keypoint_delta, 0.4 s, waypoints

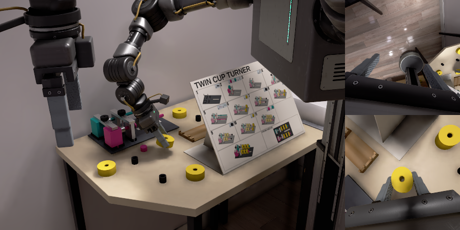R -49 614 1135, 49 87 1, 2 0 -100, 46. L -156 229 498, 0 100 0, -12 0 99, 110. Camera 668, -2 42 91, 100 4 0

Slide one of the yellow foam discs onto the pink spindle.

R582461594363533487395531503 L501500500499500500499499500
